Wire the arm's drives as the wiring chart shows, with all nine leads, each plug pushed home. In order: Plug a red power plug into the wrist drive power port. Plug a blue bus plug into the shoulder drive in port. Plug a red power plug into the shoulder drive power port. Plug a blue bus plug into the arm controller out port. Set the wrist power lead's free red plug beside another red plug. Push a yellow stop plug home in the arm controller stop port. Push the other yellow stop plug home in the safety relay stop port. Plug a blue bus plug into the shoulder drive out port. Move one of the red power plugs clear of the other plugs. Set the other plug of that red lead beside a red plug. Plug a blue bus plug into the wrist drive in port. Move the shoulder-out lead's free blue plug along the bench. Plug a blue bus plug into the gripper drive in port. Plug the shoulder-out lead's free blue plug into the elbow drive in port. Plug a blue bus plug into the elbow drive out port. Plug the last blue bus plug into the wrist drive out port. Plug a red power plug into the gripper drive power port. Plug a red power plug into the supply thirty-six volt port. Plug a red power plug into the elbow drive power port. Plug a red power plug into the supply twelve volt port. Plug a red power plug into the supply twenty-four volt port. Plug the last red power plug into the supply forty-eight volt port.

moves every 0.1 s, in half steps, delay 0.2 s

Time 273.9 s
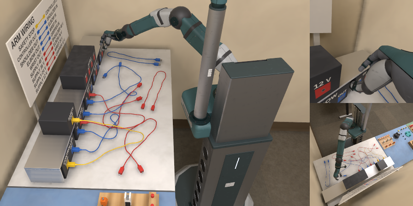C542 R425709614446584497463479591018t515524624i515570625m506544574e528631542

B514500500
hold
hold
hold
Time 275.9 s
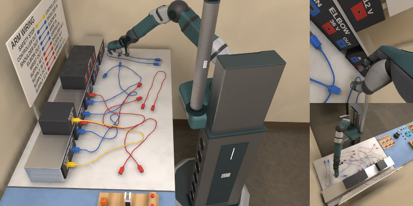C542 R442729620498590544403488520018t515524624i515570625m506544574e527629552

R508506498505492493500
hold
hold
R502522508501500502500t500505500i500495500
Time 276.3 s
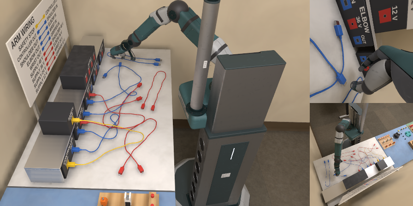C542 R446733619502583555400500503018t515524624i515570625m506544574e527629552

R503546514503500501500
R502556517i500495500
R502552513503500501500t500504499i500496499
R501544506t501513496i502486496m500500497
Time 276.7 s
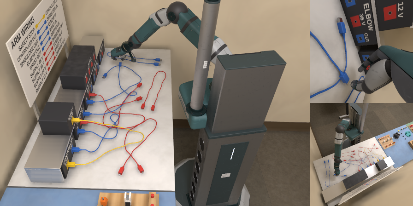C542 R447738621502583556400500503013t515527624i515567625m506544574e526633554

R500534500t501504499i501495499m500500499
R499518498t501510497i501490497m500500498
Rt502512496i502489496m500500497
Rt502512497
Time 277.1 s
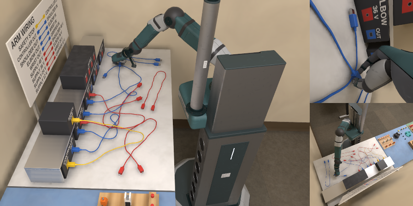C542 R447747623502582557400500504004t515533623i516560624m506544572e523639556

Rt502509498i502491498m500500497
Rt501507498i500493498m500500497
Rt502509498i501492498m500500497
Rt503520494i503482493m500500497
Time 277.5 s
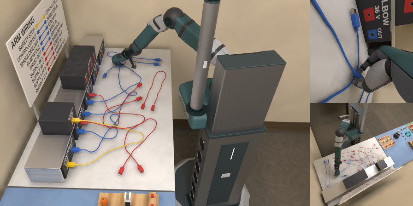C542 R447748623501582557400499503004t515533623i517559624m506544570e523640556

Rt504529488i505473487m500500497
Rt504530487i505472486m500500497
R499498498
R500480500i505472486m500501498
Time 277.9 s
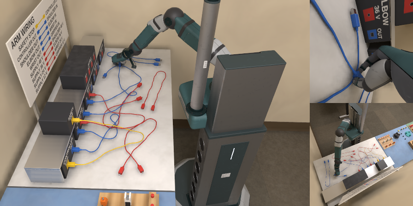C542 R447748623501582557400499503002t514534623i517559624m506544566e523640556

R500458500t505530487i505471486
R503446501
R501450502
R501470502
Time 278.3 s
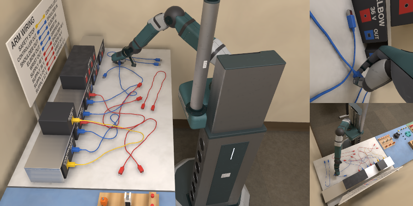C542 R447744623502582557400499503002t514534623i516558624m506545563e524637555

hold
hold
hold
R509500473497500499500
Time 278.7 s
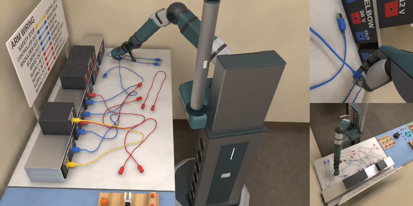C542 R447737623502582557400500503002t514534623i517558625m506545563e526633554

R520502443495498498500
R529504420495496498500
R532504412495494498500
R534506407495494498500
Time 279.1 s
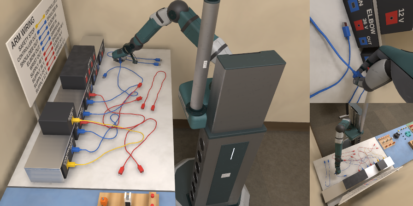C542 R450737615501583555400500502002t514534623i517558625m506545563e527629552

R535506406494494496500
R534506404494492496500
R534506404494492496500
R533506405494492496500
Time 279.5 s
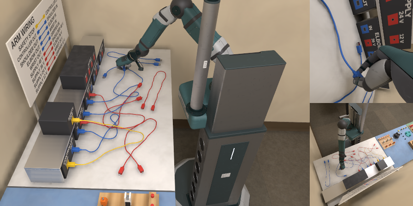C542 R457739595500586552400502497002t514534623i517558625m506545563e529621544

R533506405494492496500
R534506404494490496500
R532506412494492496500
R516510456494498496500
